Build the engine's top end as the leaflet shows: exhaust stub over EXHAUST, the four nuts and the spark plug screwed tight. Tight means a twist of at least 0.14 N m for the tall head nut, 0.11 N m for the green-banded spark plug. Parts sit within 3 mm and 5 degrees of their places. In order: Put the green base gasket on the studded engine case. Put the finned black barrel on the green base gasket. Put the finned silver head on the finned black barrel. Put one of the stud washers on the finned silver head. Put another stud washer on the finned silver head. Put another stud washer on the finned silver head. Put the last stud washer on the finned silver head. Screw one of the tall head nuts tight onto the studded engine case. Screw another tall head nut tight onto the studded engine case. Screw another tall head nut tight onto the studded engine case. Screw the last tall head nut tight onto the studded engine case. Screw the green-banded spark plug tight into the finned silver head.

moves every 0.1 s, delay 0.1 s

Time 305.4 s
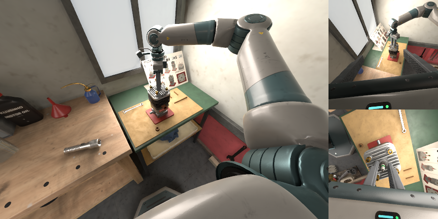C547 R490599388500600500473500596029e571524360 L409498310545552572584501446128e339533235 E476547

R501499499500428500500
R501499499500429500500e499508502
R501499499500429500500
R501499499500429500500
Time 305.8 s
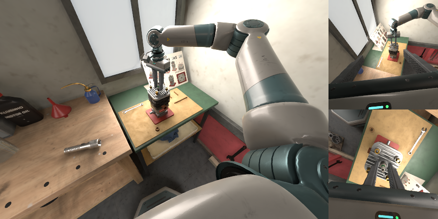C547 R490599387500600500412500547029e571527361 L409498310545552572584501446128e339533235 E476547

R501500499500429500500
R501500499500428500500e498508502
R501499500500432500500
R501499499500451500500
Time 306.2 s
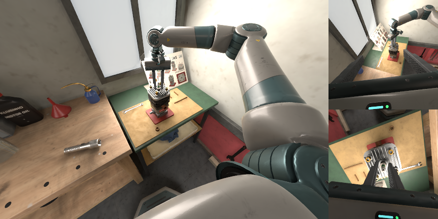C547 R490599387500600500405500469029e572530362 L409498310545552572584501446128e339533235 E476547

R501499499500473500500
R501499499500489500500
hold
hold
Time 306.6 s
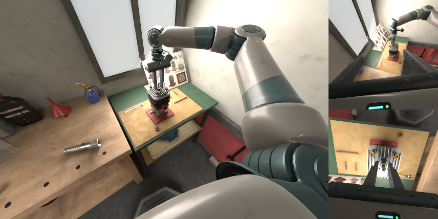C547 R490599388500600500415500447029e572530362 L409498310545552572584501446128e339533235 E476547

hold
hold
R501499499500500500483
R500499498500504500500
R501499499500523499500
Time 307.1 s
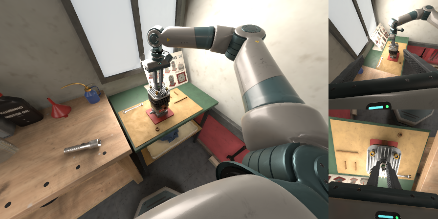C547 R490599387500600499415500448020e572530362 L409498310545552572584501446128e339533235 E476547

R501499499500544500500
R501499498500560500492e497493499
R501499498500568500500
R501500499500570500500
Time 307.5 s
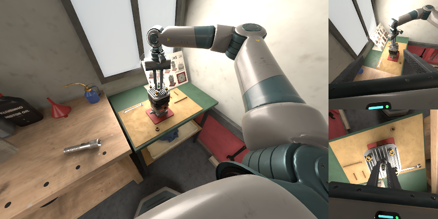C547 R490598387500600500400500502019e571528361 L409498310545552572584501446128e339533235 E476547

R500500498500571500500
R500499499500571500500e497492499
R500499499500572500500
R500499499500572500500
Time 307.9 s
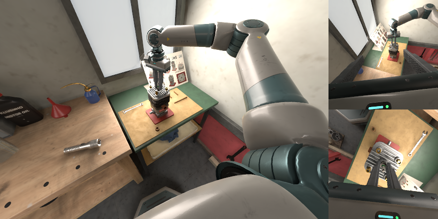C547 R490599387500600500432500573019e571526361 L409498310545552572584501446128e339533235 E476547

R500499499500572500500e497491498
R500500500500571500500
R500500500500571500500
R500500499500571500500e496490498
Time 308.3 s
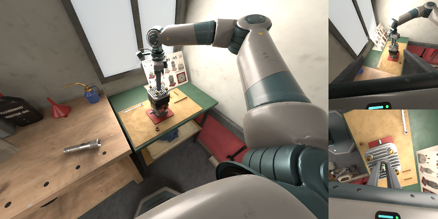C547 R490599387500600500506500600019e570523360 L409498310545552572584501446128e339533235 E476547

R500500499501571500500
R500500500501572500500
R500500500501572500500
R500500500501572500500e495489497
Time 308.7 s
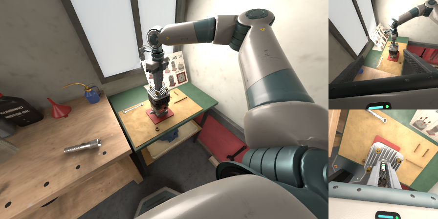C547 R490599387500600500576500565019e570520360 L409498310545552572584501446128e339533235 E476547

R500500500501571500500
R500500500500571500500
R500500500500571500500e493487497
R500500500500571500500
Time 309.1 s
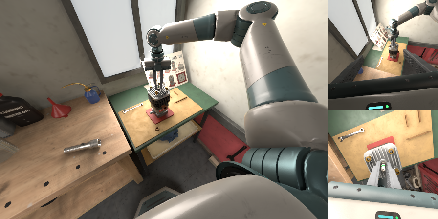C547 R490599387500600500600500490019e569516358 L409498310545552572584501446128e339533235 E476547

R501500500500572500500
R501500500500572500500
R501500500500572500500
R501500500500571500500e490485495
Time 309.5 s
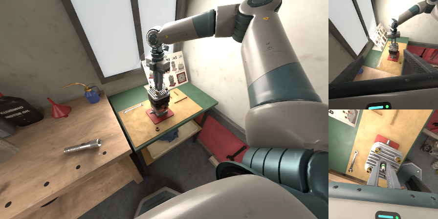C547 R490599387500600500562500421019e567512357 L409498310545552572584501446128e339533235 E476547

R501500500500568500500
R501500500500549499500
R501500500500528499514
R501499499500511500510
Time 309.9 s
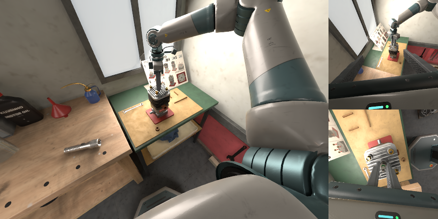C547 R490599388500600500506500400024e565507356 L409498310545552572584501446128e339533235 E476547

R501499499500500500500
R501499499500478500500
R501499499500456500500
R502499499500439500500
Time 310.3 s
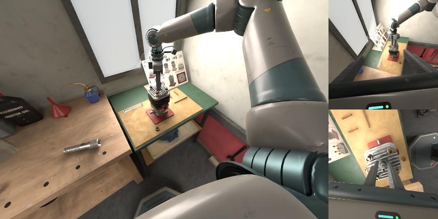C547 R490599387501600500523500403029e566508356 L409498310545552572584501446128e339532235 E476547

R501499499500432500500
R501499499500430500500e504516506
R501500499500429500500
R501499499500429500500
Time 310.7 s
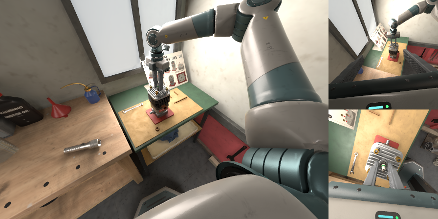C547 R490599387501600500584499446029e568513358 L409498310545552572584501446128e339533235 E476547

R501500500500428501500e503513504
R501499499500428501500
R501499499500429501500
R501499499500429500500
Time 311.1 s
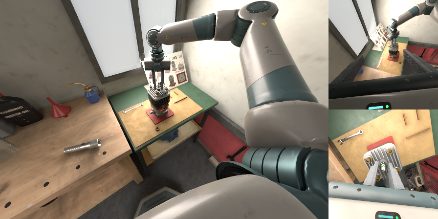C547 R490599387500600500597500524029e569517359 L409498310545552572584501446128e339533235 E476547

R501499499500429500500
R501500500500429500500e500513504
R501499500500429500500
R501500499500428501500
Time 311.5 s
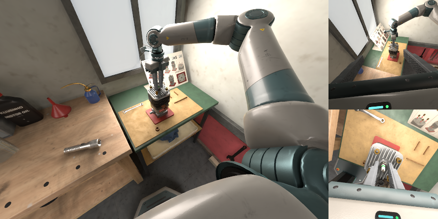C547 R490599387500600500550500586029e570521360 L409498310545552572584501446128e339533235 E476547

R501499499500428501500e500510503
R501499499500428500500
R501499499500429500500
R500499499500429500500
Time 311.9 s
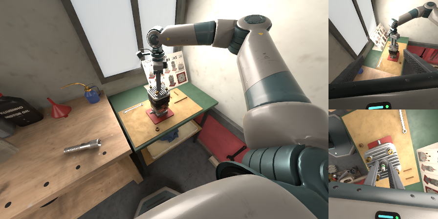C547 R490599387500600500472500596029e571525361 L409498310545552572584501446128e339533235 E476547

R501500499500429500500e499509502
R501499499500428500500
R501499499500428500500
R501499499500429500500
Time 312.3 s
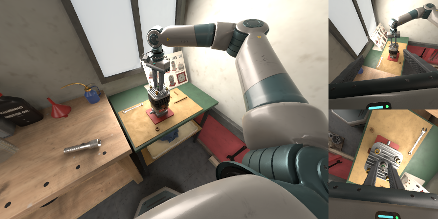C547 R490599387500600500411500546029e571527361 L409498310545552572584501446128e339532235 E476547

R501500499500429500500e498507502
R501499499500429500500
R501499499500432500500
R501499499500451500500
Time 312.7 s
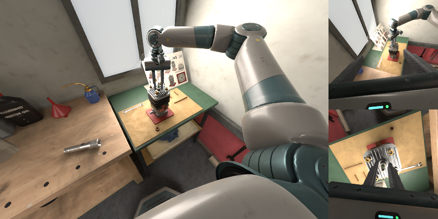C547 R490599387500600500405500469029e571530362 L409498310545552572584501446128e339533235 E476547

R501499499500472500500
hold
hold
hold
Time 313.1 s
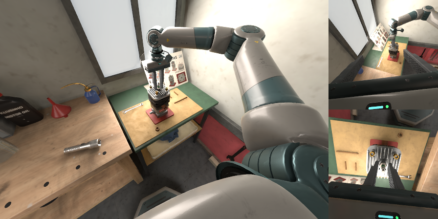C547 R490599387500600499415500447029e571531362 L409498310545552572584501446128e339533235 E476547

hold
R501500499500501500483
R501500499500504500500
R501500499500523500500
R501500499500544500500e499495499
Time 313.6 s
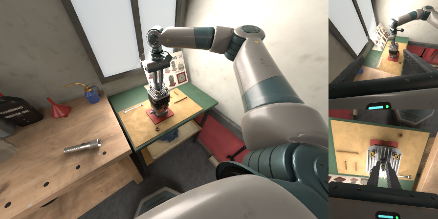C547 R490599387500600499414500449019e571531362 L409498310545552572584501446128e339533235 E476547

R501500500500561500500
R501500500500568500492
R501500500500570500500
R500500499500571500500e497492499
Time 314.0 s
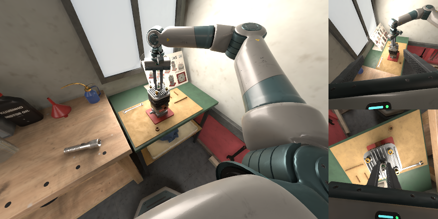C547 R490599387500600499401500512019e571529362 L409498310545552572584501446128e339533235 E476547

R500500499500571500500
R500500499501571500500
R500500499500571500500
R500500499500572500500e497491498
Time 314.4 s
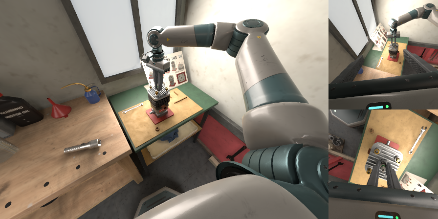C547 R490599387500600500439500580019e571526361 L409498310545552572584501446128e339533235 E476547

R500500499500572500500
R500500499500572500500
R500500499500571500500
R500500500501571500500e496490498
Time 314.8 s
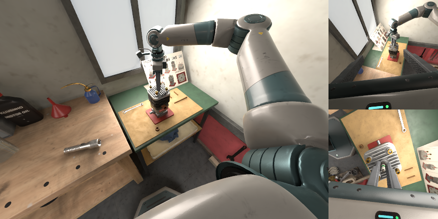C547 R490599387500600500516500599019e570523360 L409498310545552572584501446128e339533235 E476547

R500500500501571500500
R500500500501571500500
R500500500500571500500
R501500500500572500500e495488497
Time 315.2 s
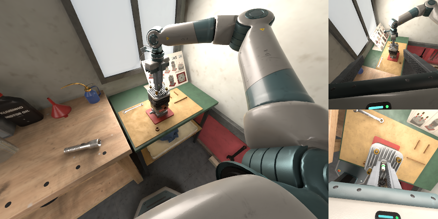C547 R490599387500600500582500557019e570519360 L409498310545552572584501446128e339533235 E476547

R501500500500572500500
R501500499500572500500
R501500499500571500500
R501500499500571500500
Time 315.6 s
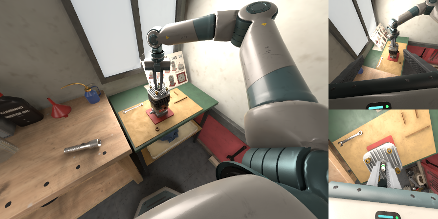C547 R490599387500600500598500480019e569515358 L409498310545552572584501446128e339533235 E476547

R500500499500571500500e491486496
R500500499500572500500
R501500499500572500500
R501500500500568500500
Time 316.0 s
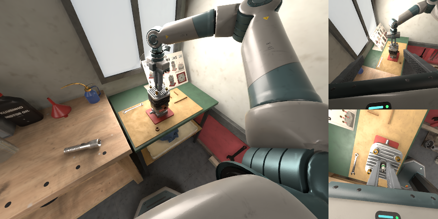C547 R490599387500600500562500422019e567512357 L409498310545552572584501446128e339533235 E476547

R501500500500549500500
R501500500500528500515
R501500499500511500510
R501499499500500500500
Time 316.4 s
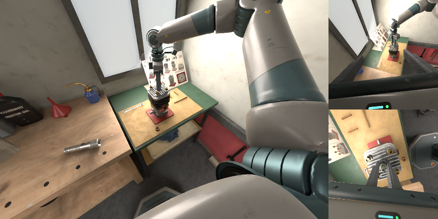C547 R490599387500600500505500400034e566508356 L409498310545552572584501446128e339533235 E476547

R501498499500478500500
R501498499500456500500
R501499499500439500500e502513505
R501500500500432500500
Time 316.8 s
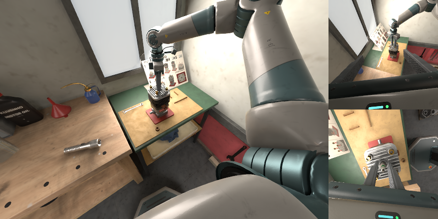C547 R490599387500600500532500405029e567510357 L409498310545552572584501446128e340532235 E476547

R501500500500430500500
R501499500500429500500
R501499499500429500500
R501499499501428500500e502512504
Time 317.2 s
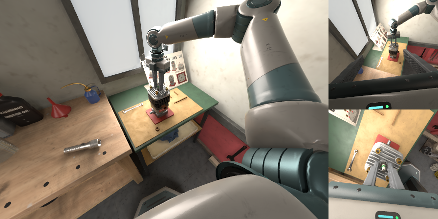C547 R490599387500600500590500455029e568515358 L409498310545552572584501446128e339532235 E476547

R501499499500428500500
R501499499500428501500
R501499499500429500500
R501500499500429500500e501513504
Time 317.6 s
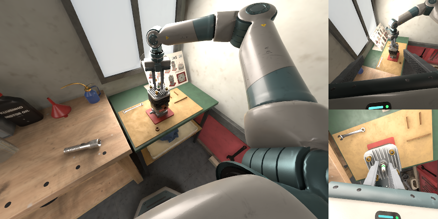C547 R490599387500600500594500534029e570519359 L409498310545552572584501446128e339532235 E476547

R501499499500429500500
R501500499500429500500
R500499499500429501500e500510503
R501499499500428500500
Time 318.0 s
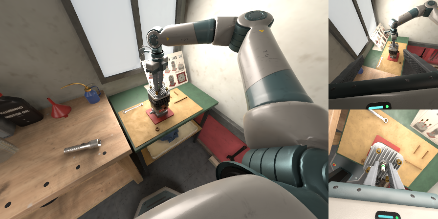C547 R490599387500600500550500587029e570522360 L409498310545552572584501446128e339533235 E476547

R501499499500428500500
R501500499500428500500
R501499499500429500500e500509502
R501500499500429500500
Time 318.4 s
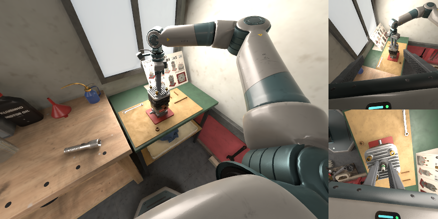C547 R490599387500600500462500592029e571526361 L409498310545552572584501446128e339533235 E476547

R501499499500429500500
R501499499500429500500
R501499499500429500500e498508502
R501500499500428500500
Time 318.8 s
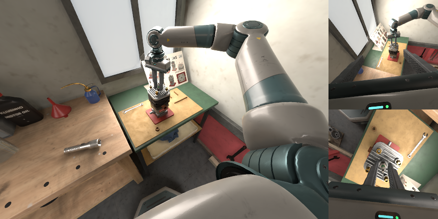C547 R490599387500600500407500537029e572529361 L409498310545552572584501446128e339533235 E476547

R501499500500428500500
R501499499500432500500
R501499499500451500500
hold
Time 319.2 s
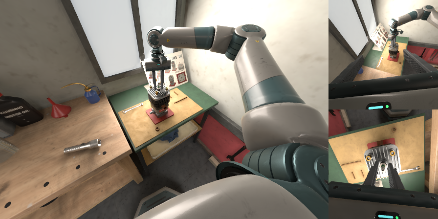C547 R490599387500600499408500461029e572531362 L409498310545552572584501446128e339533235 E476547

R501499499500489500500
hold
hold
hold
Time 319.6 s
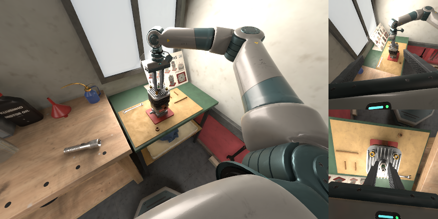C547 R490599387500600499415500447029e572532362 L409498310545552572584501446128e339533235 E476547

hold
R501499499500500500483
R501499499500504500500e497497500
R500499499500521500500e496495500
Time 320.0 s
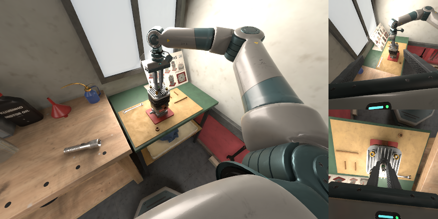C547 R490599387500600499415500447020e571531362 L409498310545552572584501446128e339533235 E476547

R500499499500541500500
R500499499500556500492
R501499500500562500500
R501499500500564500500e497493499
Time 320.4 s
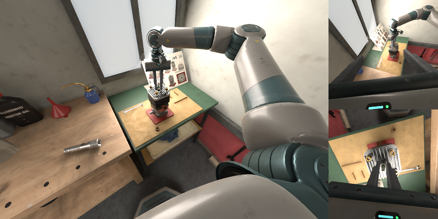C547 R490599387500600499401500488019e571530362 L409498310545552572584501446128e339533235 E476547

R501499500500565500500
R500499499500566500500
R500499499501566500500
R500499499500566500500e496492499
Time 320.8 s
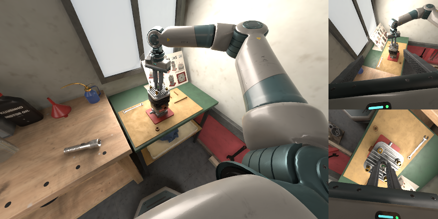C547 R490599387500600499418500558019e571528361 L409498310545552572584501446128e339533235 E476547

R500499499500566500500
R500500499500566500500
R500500499500566500500
R500500499500566500500e496492499
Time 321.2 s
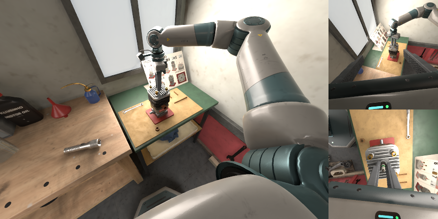C547 R490599387500600500488500599019e571525361 L409498310545552572584501446128e339533235 E476547

R500500499500566500500
R500500500500565500500
R500500500500565500500
R500500500500566500500e495491498
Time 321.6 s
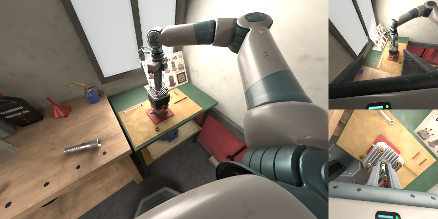C547 R490600387500600500558500581019e570522360 L409498310545552572584501446128e339533235 E476547

R500500500500564500500
R500500500501555500500
R500499500501543500500
R500499500500529500500
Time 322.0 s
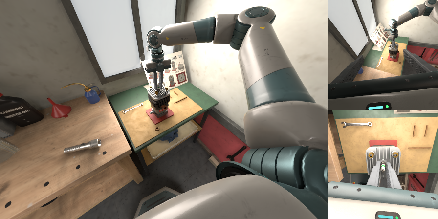C547 R490599387500600500595500530019e570519359 L409498310545552572584501446128e339533235 E476547

R500499500500519500500
R500499500500513500500
R500499500500511500500
R500499500500511500500
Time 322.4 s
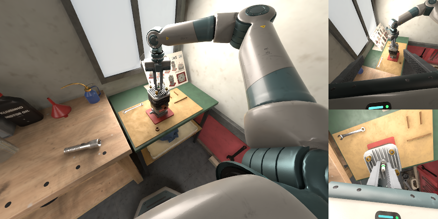C547 R490599387500600500599500512019e569518359 L409498310545552572584501446128e339533235 E476547

R500499500501510500500
R500499500501510500500
R500499500501510500500
R500499500500510500500e497496499
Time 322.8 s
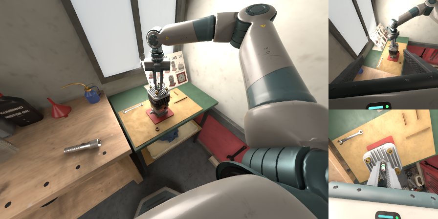C547 R490599387500600500600500501019e569518359 L409498310545552572584501446128e339533235 E476547

R500499500500510500500
R500499500500510500500
R501499499500500500500
hold
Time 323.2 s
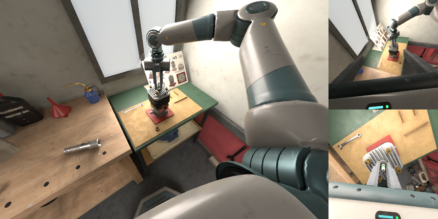C547 R490599387501600500600499493020e569516359 L409498310545552572584501446128e339533235 E476547

hold
hold
hold
hold
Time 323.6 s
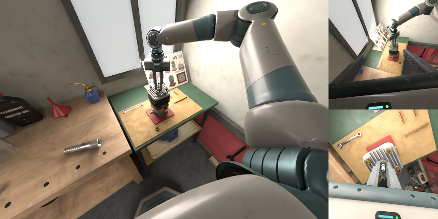C547 R490599387501600500600499496019e569517359 L409498310545552572584501446128e339533235 E476547

R500499499500502500500
R500499499500504500500
hold
R501499499500504500500
hold
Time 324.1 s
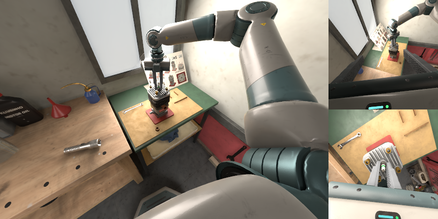C547 R490599387501600500600499494020e569517359 L409498310545552572584501446128e339533235 E476547

hold
hold
R501499499500502500515
R501499499500502500509
hold
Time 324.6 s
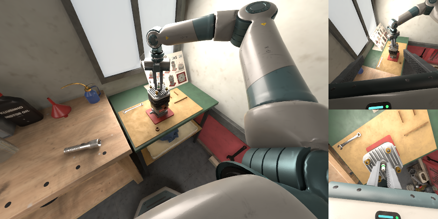C547 R490599387501600500600499492031e569516359 L409498310545552572584501446128e339533235 E476547

hold
hold
hold
R500487499
